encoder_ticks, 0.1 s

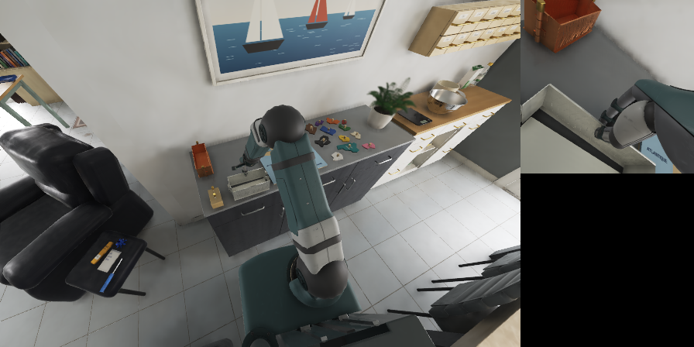R joints -10 43 106 1 5, 610 116 67, -13 3 -99, 99 10 -12, 0, tips 15 39 124, 20 51 124, 5 52 125. Torso joints 804. Base. Head -12 52. Camera 14 157 810, 61 -13 -78, -21 -98 0
1934,2534,3256,2062,2109,0,15,39,124,20,51,124,5,52,125,804,0,0,2048,1913,2635

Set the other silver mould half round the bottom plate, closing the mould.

1933,2526,3273,2052,2087,0,16,51,120,21,43,121,5,48,122,804,0,0,2048,1913,2635
